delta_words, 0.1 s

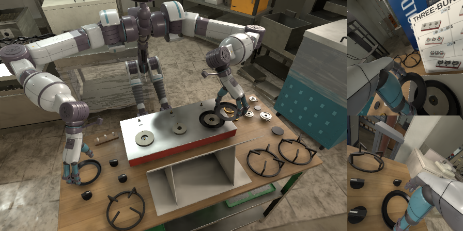R -410 765 467, 0 100 -1, -19 -1 -98, 113, tips 21 -8 153, 34 125 155, 9 124 154. L 254 670 726, -3 100 1, -75 -3 66, 100, tips 21 2 153, 34 -115 155, 9 -120 154. Base. Camera 817, -2 70 71, 100 2 0

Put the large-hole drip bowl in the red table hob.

R right 0 close 1t500500500i500499500m500500500 L left 54 up 3 near 11 tipaway 1 close 15t501487502i500507501m500507501 B500500500
